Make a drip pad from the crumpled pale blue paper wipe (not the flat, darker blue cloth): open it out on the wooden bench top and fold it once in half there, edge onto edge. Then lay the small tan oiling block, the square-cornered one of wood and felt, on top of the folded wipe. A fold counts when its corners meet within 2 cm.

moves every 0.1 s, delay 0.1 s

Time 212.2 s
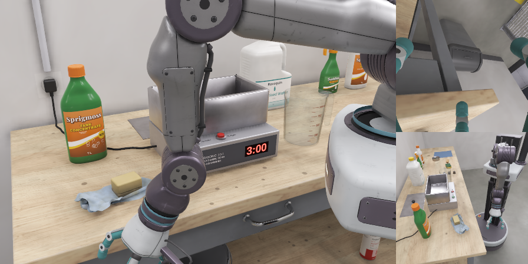C524 R466619360449586496420451464099t500444624i549528624m451528623e499514363

R500505499499500507500
hold
hold
hold
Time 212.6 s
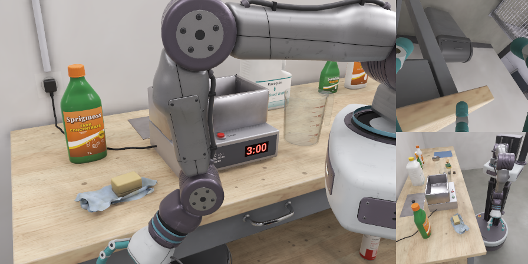C524 R466621359442581495425444465099t500444624i549528624m451528623e499518363

hold
hold
hold
hold
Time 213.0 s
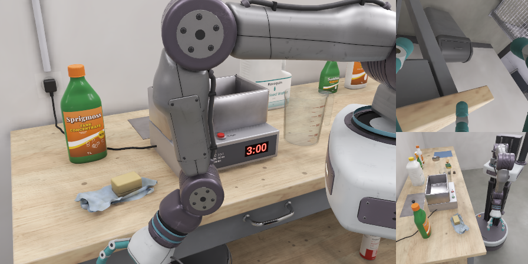C524 R466621359442581495425444465099t500444624i549528624m451528623e499518363

hold
hold
hold
hold
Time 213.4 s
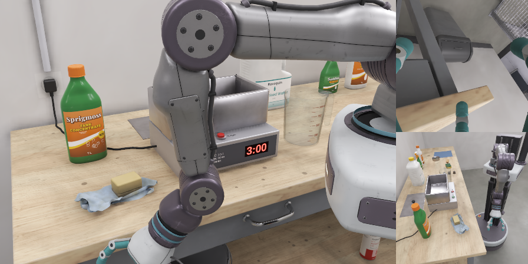C524 R466621359442581495425444465099t500444624i549528624m451528623e499518363

done
